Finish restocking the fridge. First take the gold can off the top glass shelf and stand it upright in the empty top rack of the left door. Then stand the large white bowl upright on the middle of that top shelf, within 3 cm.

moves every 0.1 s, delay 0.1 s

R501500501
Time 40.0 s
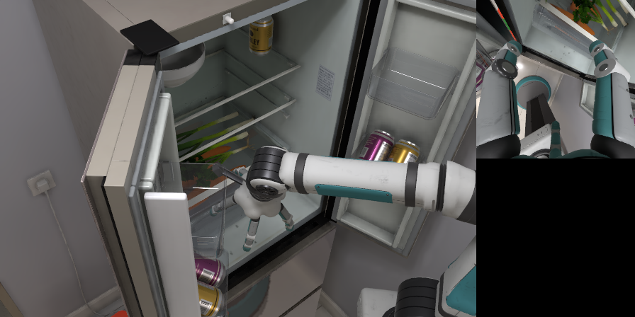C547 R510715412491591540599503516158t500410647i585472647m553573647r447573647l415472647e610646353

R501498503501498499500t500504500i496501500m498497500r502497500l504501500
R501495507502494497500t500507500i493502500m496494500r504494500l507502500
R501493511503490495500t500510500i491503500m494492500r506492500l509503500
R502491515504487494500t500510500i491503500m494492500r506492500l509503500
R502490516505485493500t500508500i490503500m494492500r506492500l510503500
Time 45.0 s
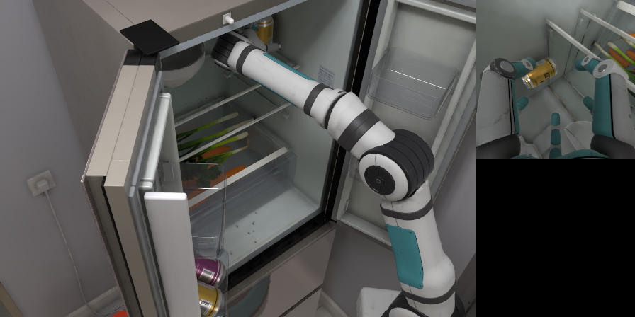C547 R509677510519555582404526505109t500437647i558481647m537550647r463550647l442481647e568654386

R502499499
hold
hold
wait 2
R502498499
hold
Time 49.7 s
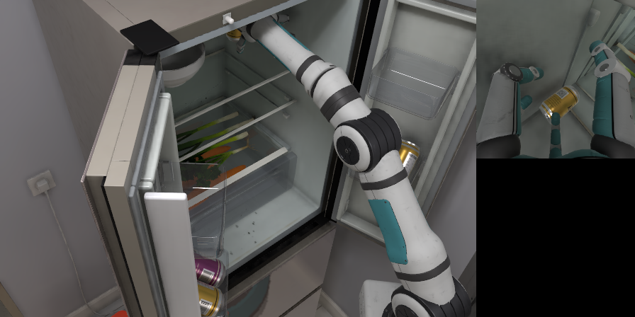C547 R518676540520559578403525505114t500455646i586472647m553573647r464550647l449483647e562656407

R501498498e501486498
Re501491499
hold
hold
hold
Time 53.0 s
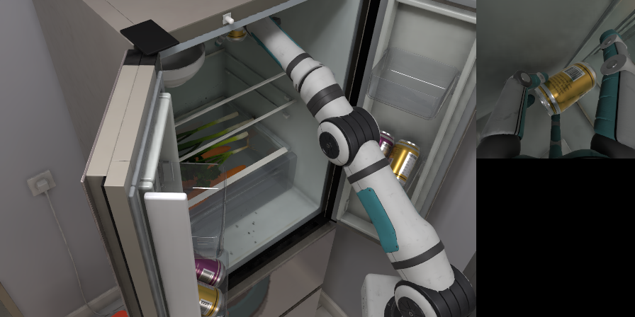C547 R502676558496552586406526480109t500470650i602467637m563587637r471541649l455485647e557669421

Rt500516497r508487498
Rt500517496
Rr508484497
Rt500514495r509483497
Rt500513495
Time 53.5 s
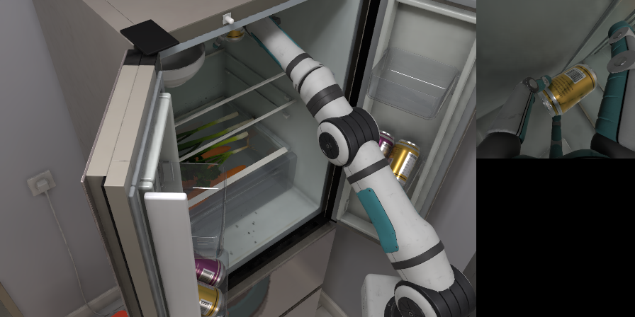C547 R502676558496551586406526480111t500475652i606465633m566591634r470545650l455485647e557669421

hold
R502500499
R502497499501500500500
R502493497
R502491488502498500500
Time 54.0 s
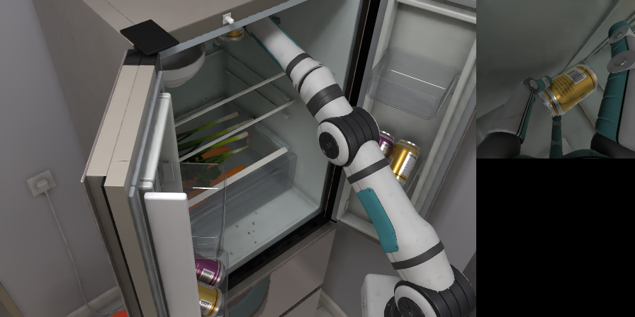C547 R502675558497551586406527480111t500475652i606465633m566591633r472546650l455485647e557669420

R502490479502495501500
R503489471501493501500
R503493464500491500500
R502497458499490500500
R502499453498488500500
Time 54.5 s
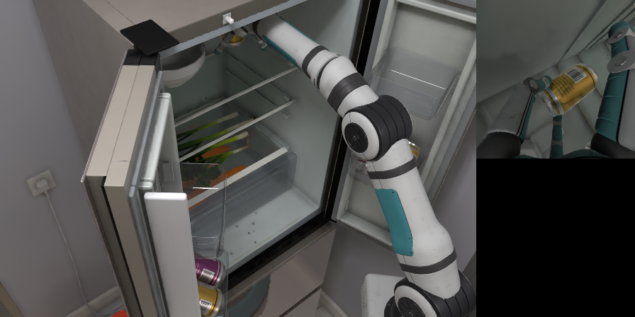C547 R502672542484550585409527468111t500475652i606465633m566591633r472546650l455485647e567647403

R502499448498487500500
R502499446498486500500
R501499446497486499500
R501498446496486498500
R500496446496486498500
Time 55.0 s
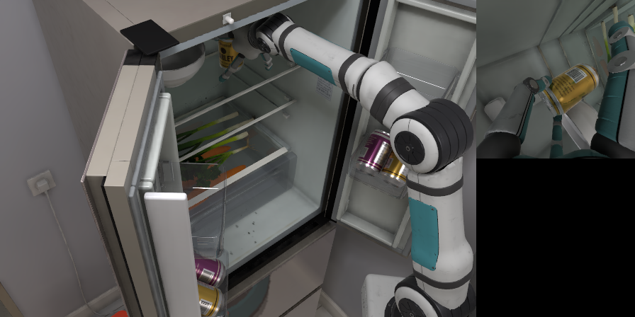C547 R501673513464554576421526444111t500475652i606465633m566591633r472546650l455485647e581634381

R499494447497486499500
R499493447497485498500
R499492447496485497500
R497491447496485498500
R496490448496485497500
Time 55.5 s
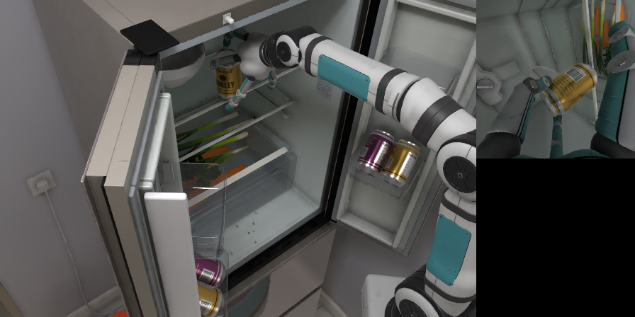C547 R499670483447559561440525424111t500475652i606465633m566591633r472546650l455485647e592630363

R496488449496485496500
R496485449496485497500
R496483449496485497500
R496480450497484496500
R497478452497484496500
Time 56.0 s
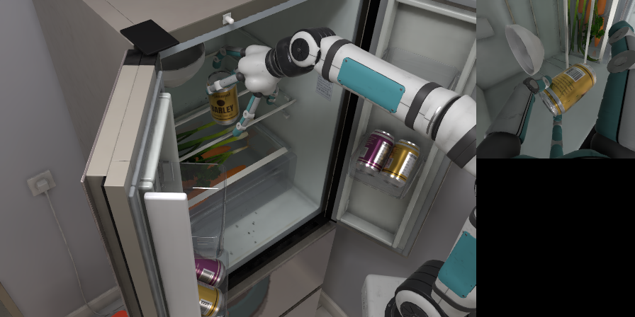C547 R496663454437566541466524409111t500475652i606465633m566591633r472545650l455485647e601630352

R498474454497485497500
R498471455498485497500
R499467457498485497500
R500463460498485497500
R501461463498485497500
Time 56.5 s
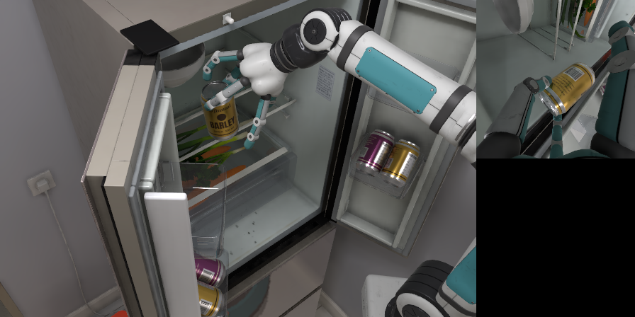C547 R495648429433571521493522403111t500475652i606465633m566591633r472545650l455485647e607631347

R501460464499484498500
R501464463499483500500
R499471462499482501500
R498480463499482502500
R497488464499482502500
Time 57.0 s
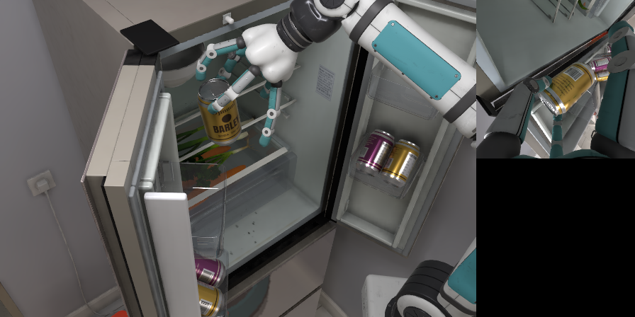C547 R495632408430572499524522405111t500475652i606465633m566591633r472545650l455485647e607631348

R496495468499482503500
R495500472499484504500
R496503478499487504500
R498503484499490503500
R499502491499494501500
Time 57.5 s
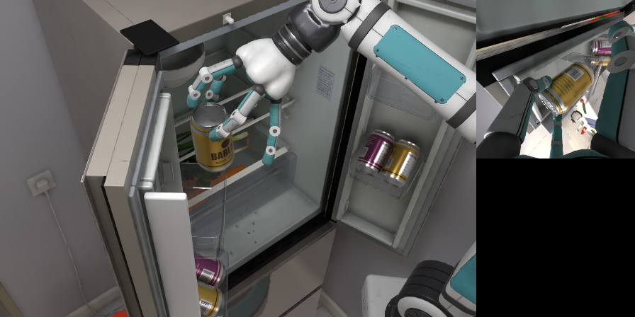C547 R492632393429567480547523415111t500475652i606465633m566591633r472545650l455485647e609631348

hold
hold
hold
hold
hold
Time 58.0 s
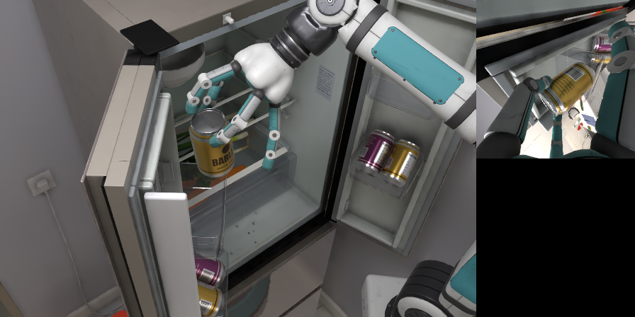C547 R492632392430568478548523416111t500475652i606465633m566591633r472545650l455485647e609631348

hold
R500499503
hold
hold
hold
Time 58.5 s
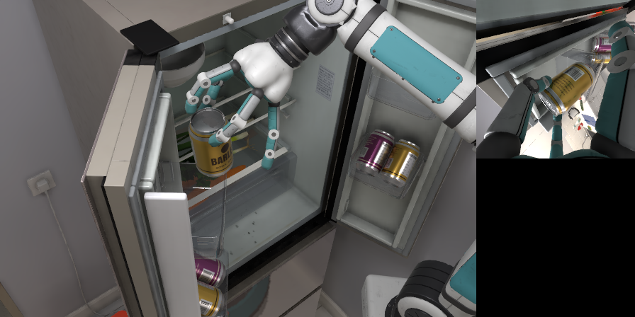C547 R491632392430568478548523416111t500475652i606465633m566591633r472545650l455485647e608631348

R498498494499498501500
R495498486499496501500
R492498481500495501500
R491499480500495501500
R492507485499497500500
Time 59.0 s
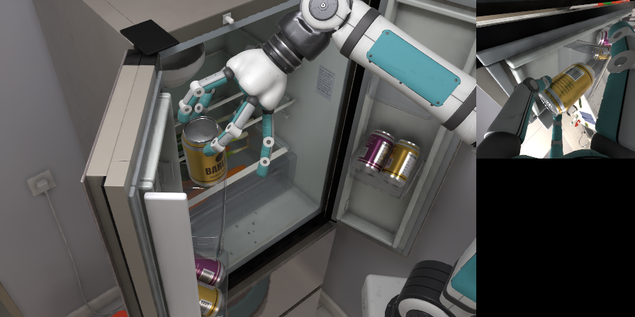C547 R488632384430567473554523419111t500475652i606465633m566591633r472545650l455485647e609631349

R493515492499498500500
R493520497
R493522500
R494522501
R495519502
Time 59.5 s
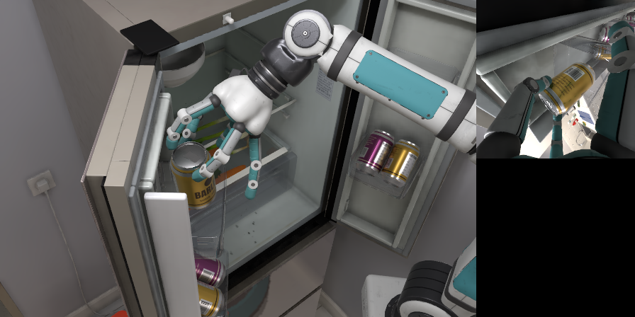C547 R483644382431567471555523420111t500475652i606465633m566591633r472545650l455485647e610631350

R497516502
R498513501
R499510501
R499507501
hold
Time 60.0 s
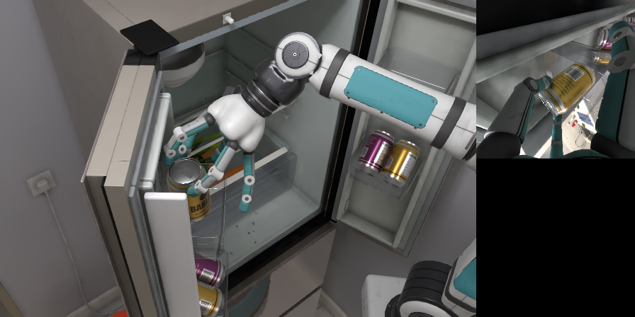C547 R481651382431566471555523420111t500475652i606465633m566591633r471545650l455485647e610631350

hold
hold
hold
Rt500490498r490514499l487496500
hold
Rt500490498r490514499
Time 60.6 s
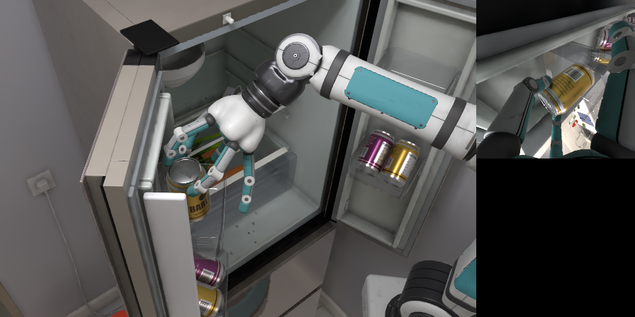C547 R481651382431566471555523420117t500472651i606465633m566591633r468549650l449483647e610631350

R500501501t500489497r493509498
Rt500489497r497501498
Rt500492497r499498498
Rt500499498
Rt500504499
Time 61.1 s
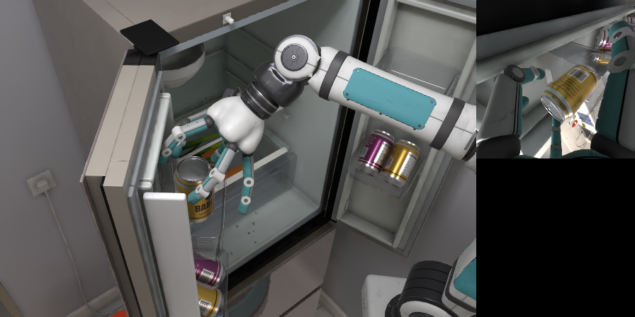C547 R481651382431566471555523420135t500456647i606465633m566591633r460557647l442481647e610631350

Rt500505499
Rr499499500
Rt500502499
hold
R502498502t500477502i477508513m486481513l501501499
R509488507499500499500t500470501i474509513m484478513r503497499l504502499
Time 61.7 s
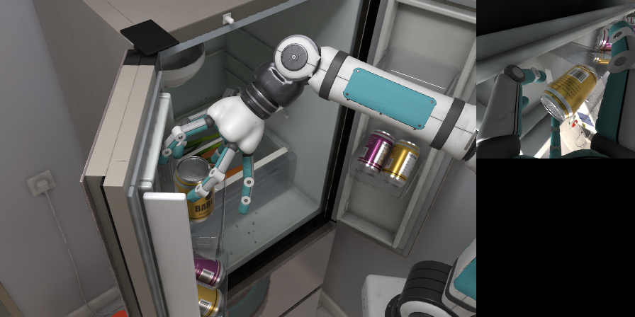C547 R481651382431566471555523420131t500461645i606466634m566590634r459556647l442481647e610631350

R516479514497501498500t500479501i475508510m484479510r505494500l508503500
R521483527493506497500t500494499i484505503m489486503r506492499l510503500
R521491540490511497500t500497500i488504501m492489501r506491500l511503500
R518499544489514499500i489504500m493490500r507491500l505501500
R514507542490515499500t500502500i489503500m494491500r507491500l505501500
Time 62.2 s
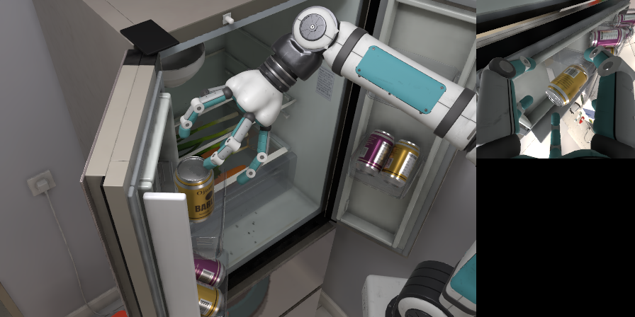C547 R491644395430565471546511412115t500437647i573476646m545562646r466547646l454485646e607631347

R511511539490515499500t500505500i489503500m494491500r507491500l503501500
R509512537490515500500t500507500i489503500m494491500r503496500
R507512535490516500500t500507500i489504500m493491500r503496500
R505511532491516499500t500508500i489504500m493491500
R504510529491516499500t500509500i489504500m493491500r501498500
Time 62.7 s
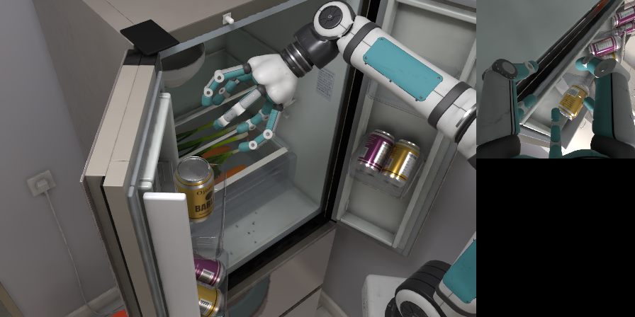C547 R496650416423561481518492402091t500445647i556482646m535548646r473537647l457486646e603630348

R503509526491516500500t500505500i489504500m493490500
R502508524491516500500t500505500i495501500m497495500
R501508523490516500500t500504500i496501500m497496500
R500508522490515500500i497501500m498497500r502497500l504501500
R499507521491515500500t500509498i487504498m492489498r508490497l512504497
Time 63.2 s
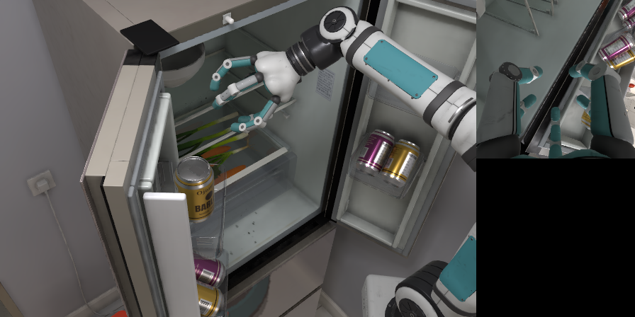C547 R497655430419559493488473404076t500454647i545485646m528539646r473536647l457486646e601630349

R498506519491516500500t500501500i498501500m499499500r500501500l499500500
R498506518490516501500
R498506517490516501500m502503501
R498506516491516501500
R497506516491515501500t500499500
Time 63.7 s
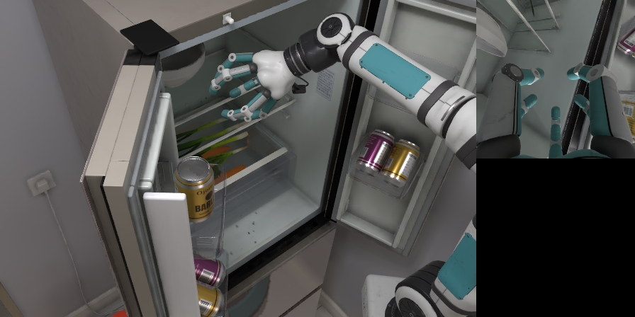C547 R496659441419558507462456419072t500456647i542486646m526536647r474536646l458486646e601630351

R497506516491515502500
R496506516491516502500
R497505516491516502500
R497505516491516503500
R496505515491516503500
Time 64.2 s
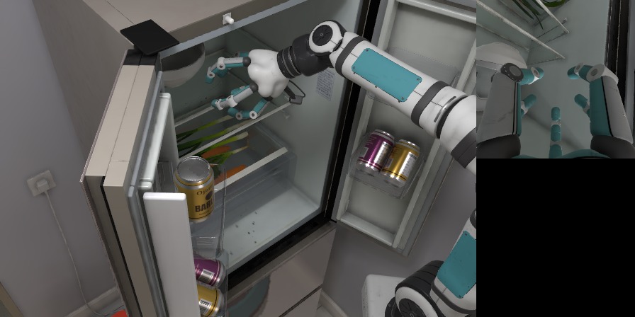C547 R494662450421557521443441443073t500455647i543486646m526536647r474536646l457486646e600630353

R496506515491515503500
R496506515491515504500
R497506515491516504500
R497505515491516504500
R496505515491515505500
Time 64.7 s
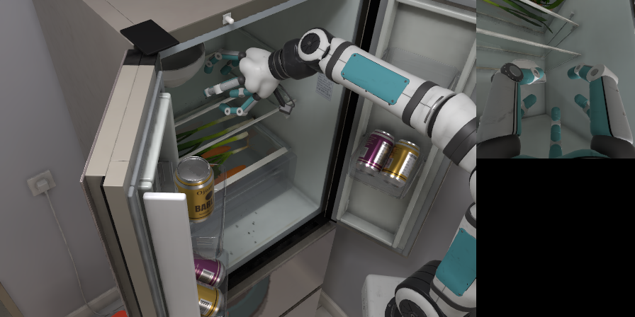C547 R492666459425556535434429473073t500455647i543486646m526536647r474536646l457486646e598629355

R496505515492515505500
R496505515492516505500
R496505515492516505500
R496505515492516506500
R496505515492516506500
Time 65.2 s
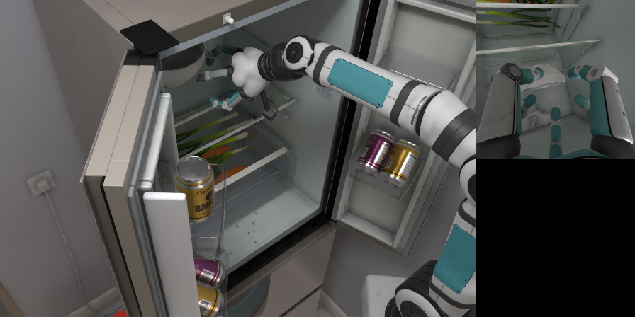C547 R489669468432556547439421505073t500455647i543486646m526536647r474536646l457486646e595629359

R496505514492515506500
R496506514493515506500
R496505514494515507500
R496504513494514507500
R498503511494512506500
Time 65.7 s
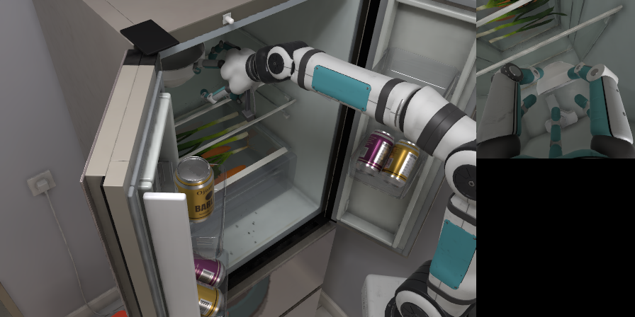C547 R487672477440555558454417532073t500455647i543486646m526536647r474536646l457486646e591630364

R499503509496510504500
R500501505498505502500
hold
hold
hold
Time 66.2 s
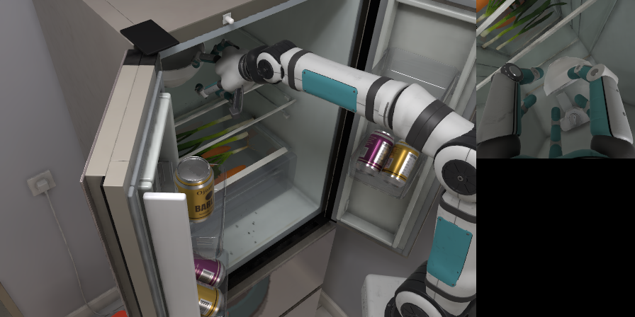C547 R486673480444555562462417541073t500455647i543486646m526536647r474536646l457486646e589630366

hold
hold
R501500499
R501500498
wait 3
R494500507499501500500
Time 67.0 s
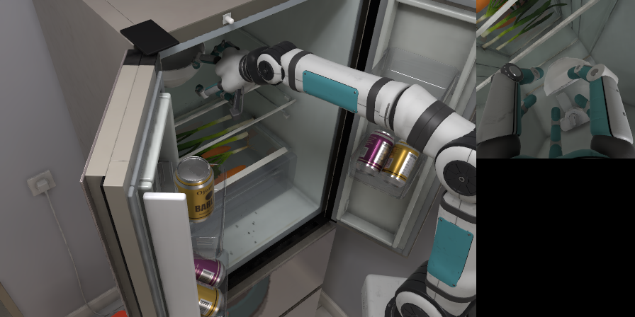C547 R486673479444555562462417541073t500455647i543486646m526536647r474536646l457486646e589630365

R486501515
R479505521498500498500
R476507523497499497500
R479511520497500497500
R485513516497500498500
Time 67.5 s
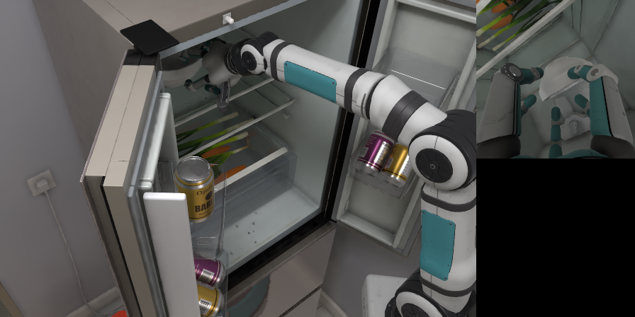C547 R477676489446560559460420544073t500455647i543486646m526536647r474536646l457486646e578634378

R490511511497500498500
R495508507497500498500
R498504502
hold
hold
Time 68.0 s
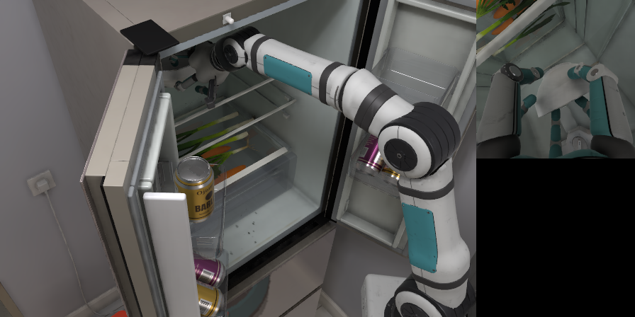C547 R472682494448564556457423548073t500455647i543486646m526536647r474536646l457486646e573636383

R502499499
hold
hold
Rt500512502i516495501m496495502r504494502l484495501
Rt500511503
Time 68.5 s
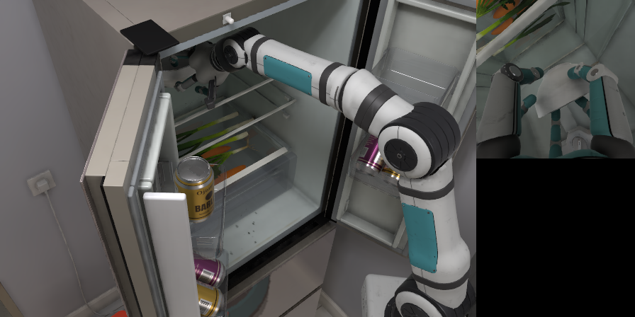C547 R472682494448564557457423548070t500458647i546485647m525535647r475536647l454485647e573636383

Rt500515500i516495501m491487496r509487496l484495501
Rt500519496i512496500m491487495r509487495l488496500
Rt500520494i509497500m491487494r509487494l491497500
Rt500519494i508497500m492489495r508489495l492497500
Rt500518493i506498500m493490495r507490495l494498500
